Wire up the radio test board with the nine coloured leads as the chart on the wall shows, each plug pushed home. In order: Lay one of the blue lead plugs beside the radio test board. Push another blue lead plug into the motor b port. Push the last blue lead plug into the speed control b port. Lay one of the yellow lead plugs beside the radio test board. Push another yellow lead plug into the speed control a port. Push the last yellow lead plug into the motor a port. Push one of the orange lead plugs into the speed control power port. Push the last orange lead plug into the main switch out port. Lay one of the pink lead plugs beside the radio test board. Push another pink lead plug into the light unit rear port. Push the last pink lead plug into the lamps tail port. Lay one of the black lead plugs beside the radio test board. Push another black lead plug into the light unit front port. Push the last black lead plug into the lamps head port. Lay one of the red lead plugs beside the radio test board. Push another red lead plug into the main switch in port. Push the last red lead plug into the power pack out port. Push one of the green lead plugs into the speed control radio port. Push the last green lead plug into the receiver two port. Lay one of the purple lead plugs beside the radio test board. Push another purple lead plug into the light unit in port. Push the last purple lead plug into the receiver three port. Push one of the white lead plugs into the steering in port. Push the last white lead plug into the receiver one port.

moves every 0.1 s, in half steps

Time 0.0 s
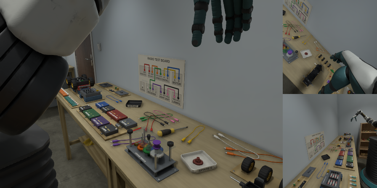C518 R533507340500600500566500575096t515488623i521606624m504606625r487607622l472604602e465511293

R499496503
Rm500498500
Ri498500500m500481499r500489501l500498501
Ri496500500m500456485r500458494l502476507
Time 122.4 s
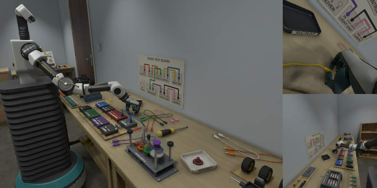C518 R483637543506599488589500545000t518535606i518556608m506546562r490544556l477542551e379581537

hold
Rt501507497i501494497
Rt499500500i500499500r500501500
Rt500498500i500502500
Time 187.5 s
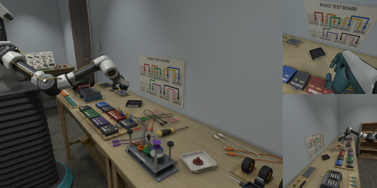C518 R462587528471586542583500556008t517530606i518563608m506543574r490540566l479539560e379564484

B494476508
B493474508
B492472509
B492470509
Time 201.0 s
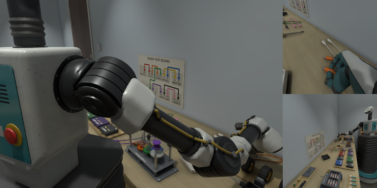C518 R596638429453586521542501591000t518536606i519557608m507543568r490540561l479540555e545581352

R495484498
R496476500t502520487i504480486m500500497r500501497l500501498
R497464499t502516490i504483489m500500497l500501498
R497460499t501512493i502487492m500500497r500501497l500501498
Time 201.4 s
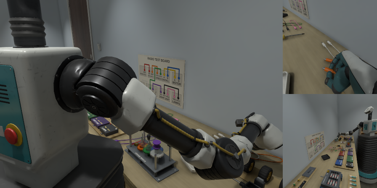C518 R596633429453586521542501591000t518536606i518557608m507543564r490541557l479541552e545581350

R497470499t501511494i502488493m500501498
Ri502488493r499501499l500501499
R497494499
hold
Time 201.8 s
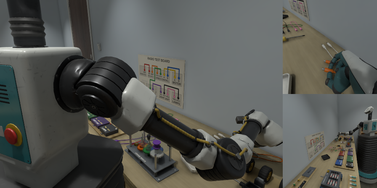C518 R596631429453586521542501591000t516535606i519556608m507544563r490542556l478542551e546581349

Rt504512493m500501500r500502500
hold
hold
hold
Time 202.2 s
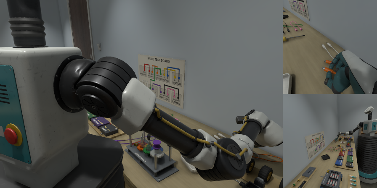C518 R596631429453586521542501591000t518535606i519556608m507545563r490543556l478542551e546581349

R497464499500502500500
R497428499501504502500
R496392497499506503500
R496376495499510503500
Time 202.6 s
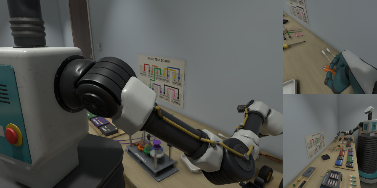C518 R596617429453585522544502590000t518535606i519556608m507545563r490543556l478542551e548578344

R496360497498512501500t501514493i502488493
R495356498496514502500t502516491i503486491
R496358500496516502500t502518489i502483489
R497358499498518501500t503521487i502481487
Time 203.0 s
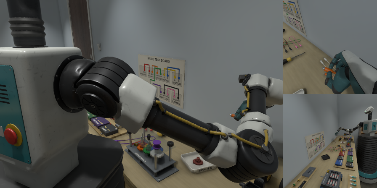C518 R596589429455586525554504584000t518536606i519556608m507545563r490543556l478542551e554569337

R496358497500520500500t504523485i504480485
R495356498500520500500t504525483i505478483
R495356498503520501500t504524483
R495358498504518500500
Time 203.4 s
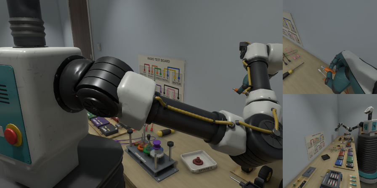C518 R596561429459585532565503576000t518536606i519556608m507545563r490543556l478542551e558560336

R496358497507514501500t504522484i505479484
R496360497512506503500t503518488i504482488m500500499r500500499
R498362496521492508500t502514492i503486492m500501498r500501498l500501499
R498372496528478509500t501511494i502489494m500500499r500501499
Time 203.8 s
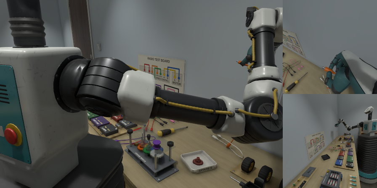C518 R595534429456580541566497575000t518536606i519556608m507546561r490544555l478542550e561552344

R496402502530470503500
R493434512533466495500m500499501r500500501l500499501
R485456529534462479500t502513492i503488492r500499501
R476462543536462463500
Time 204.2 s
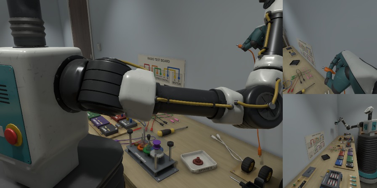C518 R594521433451574547544474586000t519535606i518556608m507545562r490543556l477542551e562546350

R469470555534466450500t501516491i503485491l501500500
R465476561532472442500t502518489i504483489
R463482566529476440500t502520487i504481487
R461486567525480437500t503522485i505479485
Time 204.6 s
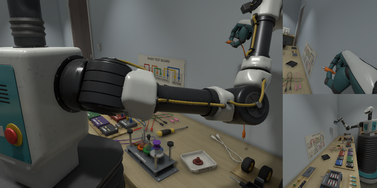C518 R588517446472578555511445583000t518536606i519556608m507545562r490543556l478542550e560548359

R459490568524482435500t503524483i505478483
R459494568524484433500
R459496568523488432500
R460498570523490432500
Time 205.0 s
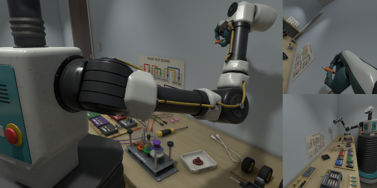C518 R583516458497576565479436574000t518536606i519556608m507545562r490543556l478542550e555553370

R460500570523490432500t502520487i504480486
R459500568523492432500t501516490i503484489m500501499r500501499
R461500567523494432500t501512493i502488492
R461502567523496432500t501511494i502489493
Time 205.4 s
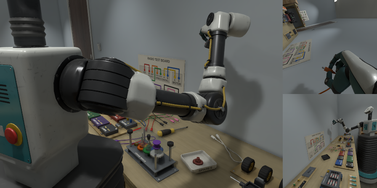C518 R576516475529556577442446561000t518535606i521556608m507546561r490544555l478542550e547559381

R463504566523498436500m500500501
R467502560521500441500
R471502551518502449500
R477502540514502460500
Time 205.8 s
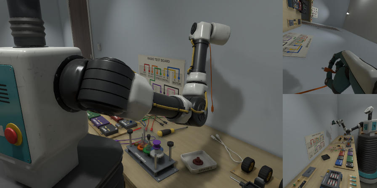C518 R571517487546531583425464555001t518535606i521556608m507546562r490544555l478542550e536565391

R486500522508500476500
R493496508504500489500
hold
R496496497
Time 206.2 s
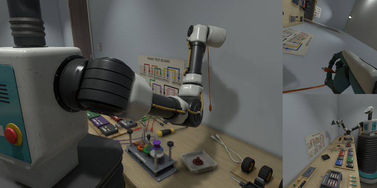C518 R570516489549525584422468554001t518535606i521556608m507546562r490544555l478542550e534567393

hold
hold
Rt503512493r499499500
hold
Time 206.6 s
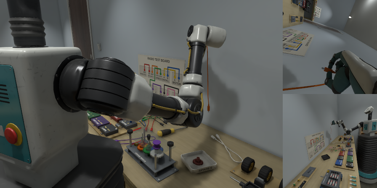C518 R570517489548525584422468554001t518535606i521556608m507546562r490543555l478542550e534567392

B500504499
B500512497
B500523495
B500534493
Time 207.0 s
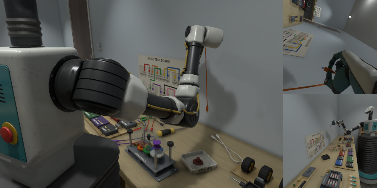C518 R566517490549525583423467555001t519535606i521556608m507546562r489543555l478542550e529567394

B500544491
B500552489
B500559488
B500563487
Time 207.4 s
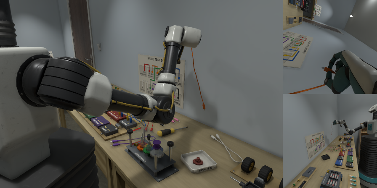C518 R548516495552525582425468557001t519535606i521556608m507546562r489543555l478542550e511567400

B500566486
B500569485
B501569485
B501566486
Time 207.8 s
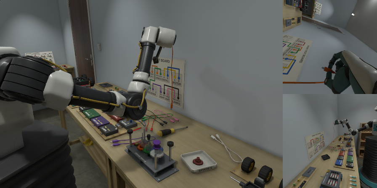C518 R528516502555525579427468561001t519535606i521556608m507546562r489543555l478542550e487567408

B500562487
B500556488
B500547490
B500540492
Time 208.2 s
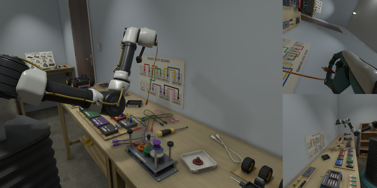C518 R513516509558525577430468563001t519535606i521556608m507546562r489543555l478542550e468567416

B499529494
B500518496
hold
B501504499
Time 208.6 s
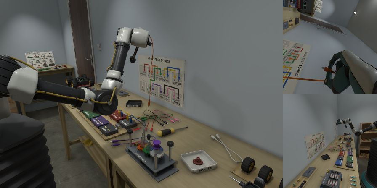C518 R508516511559525577430468564001t519535606i521556608m507546562r489543555l478542550e460567419

Rt503513493 B502506498
B504511497
B506516496
B508522495
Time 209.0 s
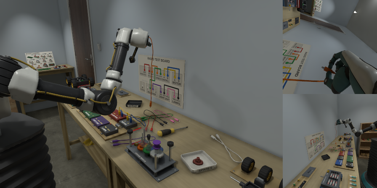C518 R506517513559525576431468564001t520535606i521556608m507546562r489543555l478542550e457567422

B510527494
B512530493
B514534492
B515539490
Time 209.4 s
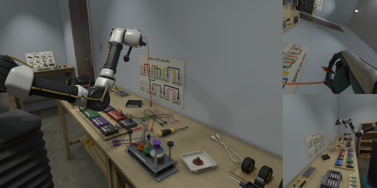C518 R500517521561525575432468566001t520535606i521556608m507546562r489543555l478542550e450567431

B516543489
B518547488
B520550488
B521553487
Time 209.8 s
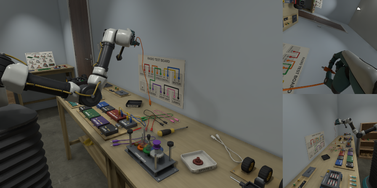C518 R491516534564525573434468568001t520535606i521556608m507546562r489543555l478542550e438567444

B522557486
B523559486
B524561485
B525563484
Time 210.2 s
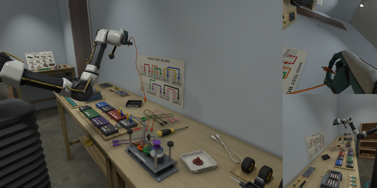C518 R481516550567525570438468571001t520535606i521556608m507546562r489543555l478542550e424567462

B526566484
B527569484
R495496503 B528570483
B528569483
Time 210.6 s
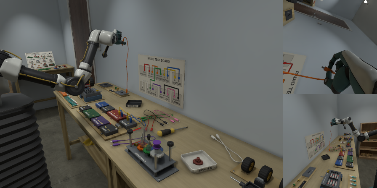C518 R469516569570525567441468574001t520535606i521556608m507546562r489543555l478542550e409567484

B528571482
B528572482
B528572482
B528571483
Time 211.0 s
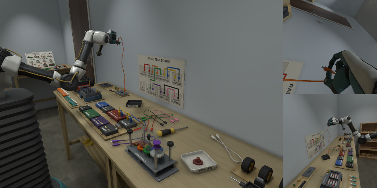C518 R459516588574525563445468577001t520535606i521556608m507546562r489543555l478542550e394567507

B529571483
B528570483
B527568483
B527568483
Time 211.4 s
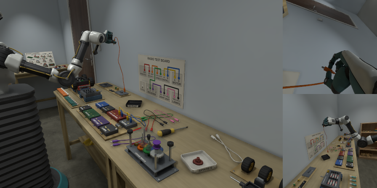C518 R450516609577525559449468580001t520535606i521556608m507546562r489543555l478542550e381567531

B526565484
B524562485
Rt503512494i500488493 B523560485
B522557486
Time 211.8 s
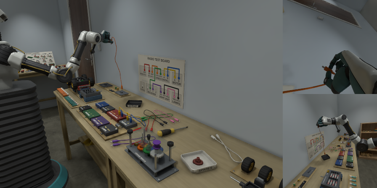C518 R442516627579525555453468582001t521535606i518556608m507546562r489543555l478542550e370567552

Ri501489494 B522555487
B520551488
B519548488
B518545488
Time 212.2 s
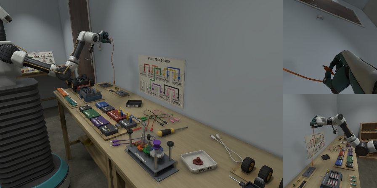C518 R437516643581525552456468584000t522535606i518556608m507546562r489543555l478542550e362567571

B516541490
Rt499512494 B514536491
B512532492
B510527493
